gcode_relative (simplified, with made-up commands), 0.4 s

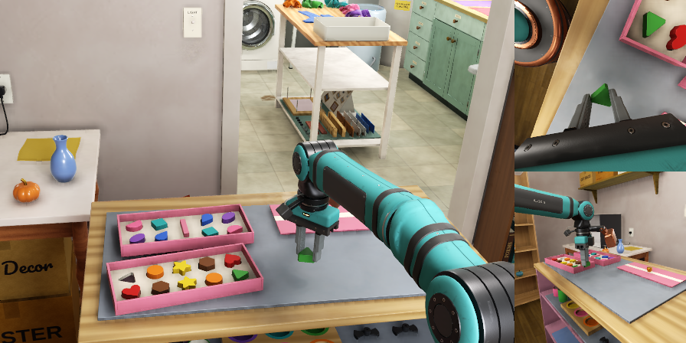R 592 144 95, 0 -1 -100, 63 77 0, 33. Base. Camera -560 338 852, 90 -5 -44, -4 -100 4

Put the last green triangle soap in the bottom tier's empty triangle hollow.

G91 G1 X-1.6 Y93.5 Z0.1 A-0.1 B0.0 C-1.0 S23.7
